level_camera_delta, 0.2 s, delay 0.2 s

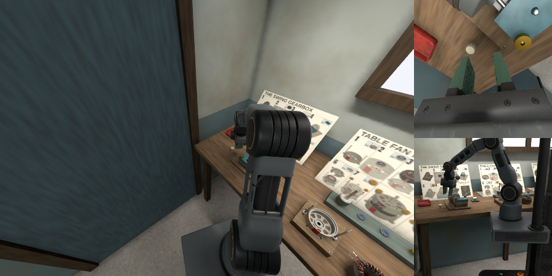R 172 531 535, 7 98 16, -5 17 -98, 32. Base. Camera 650, 0 68 74, 100 0 0

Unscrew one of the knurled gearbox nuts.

R509494467493586514500 B500500500
